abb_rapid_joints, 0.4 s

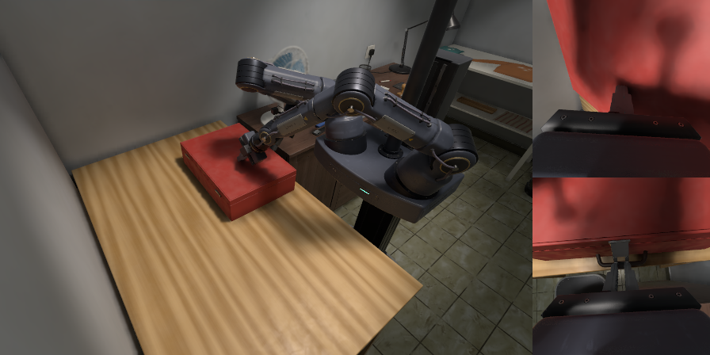R joints 20 66 -74 144 115 89 -172, 213 -390 75, 54 -1 -84, -1 -100 0, 11. L joints -45 77 9 75 -27 9 -106, 403 -353 119, 18 -61 -77, 0 78 -62, 0. Torso joints 582. Base. Camera 871 412 802, -46 -59 -66, -80 60 2
T_ROB_R: MoveAbsJ [20.4,66.3,-74.2,143.5,115.0,89.3,-172.3], vmax, fine, tool0;
T_ROB_R: g_MoveTo 11.1;
T_ROB_L: MoveAbsJ [-45.3,76.7,9.4,74.5,-27.2,9.2,-106.2], vmax, fine, tool0;
T_ROB_L: g_MoveTo 0.0;
Set_torso [582.0];
Set_base [0.0,0.0,0.0];

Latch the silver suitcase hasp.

T_ROB_R: MoveAbsJ [21.7,71.2,-72.7,142.3,118.8,95.7,-172.2], vmax, fine, tool0;
T_ROB_L: MoveAbsJ [-45.4,77.7,9.1,73.8,-27.2,9.5,-106.2], vmax, fine, tool0;
Set_base [-0.2,-0.1,0.0];
